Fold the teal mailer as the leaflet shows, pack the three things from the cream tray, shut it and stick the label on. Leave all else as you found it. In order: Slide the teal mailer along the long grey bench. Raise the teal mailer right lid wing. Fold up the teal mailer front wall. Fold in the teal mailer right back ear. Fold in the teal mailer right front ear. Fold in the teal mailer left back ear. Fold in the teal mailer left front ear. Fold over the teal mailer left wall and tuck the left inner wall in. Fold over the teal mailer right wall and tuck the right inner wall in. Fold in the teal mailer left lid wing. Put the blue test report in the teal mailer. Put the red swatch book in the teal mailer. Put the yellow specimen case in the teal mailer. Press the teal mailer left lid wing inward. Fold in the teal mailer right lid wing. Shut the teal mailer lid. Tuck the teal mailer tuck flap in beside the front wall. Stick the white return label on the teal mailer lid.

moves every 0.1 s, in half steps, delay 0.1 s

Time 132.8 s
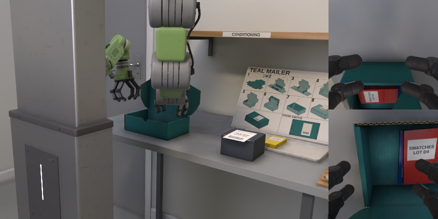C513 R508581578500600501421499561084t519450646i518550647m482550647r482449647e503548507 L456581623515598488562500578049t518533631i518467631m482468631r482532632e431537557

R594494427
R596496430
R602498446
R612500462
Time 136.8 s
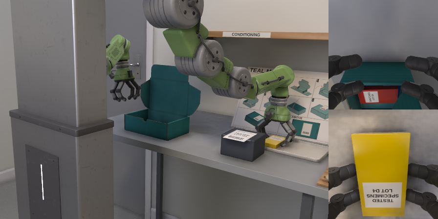C513 R606605557500600500423500564055t519463637i518535634m482535634r482464635e549540504 L456581623515598489562500578049t518533631i518467631m482468631r482532632e431537557

R497508498t500508501i500488498m500488498
R497510498m500488498
hold
R497504498
R497490498
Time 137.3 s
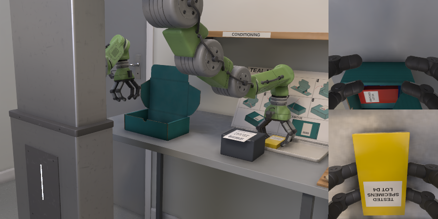C513 R606605557501600499423501564053t519465639i518534636m482534636r482465636e549539504 L456580623515598489562500578049t518533631i518467631m482468631r482532632e431537557

R497466498
R498442499t500508499
R498436496t500508498
R498446496
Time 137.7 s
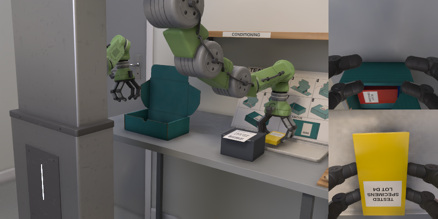C513 R606599557500600500423500564053t519465640i518534636m482534636r482465636e549539504 L456581623514598488562500578049t518533631i518467631m482468631r482532632e431537557

R498468496
hold
R500498500
hold
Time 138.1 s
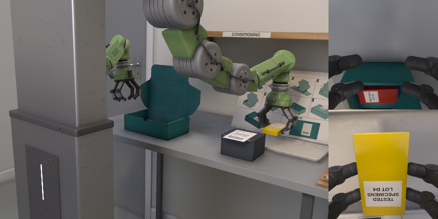C513 R605592557500600500423500564053t519465640i518534636m482534636r482465636e549537504 L456580623515598489562500578049t518533631i518467631m482468631r482532632e431537557

R494492498
R469462504
R441434510
R412442513500498500500
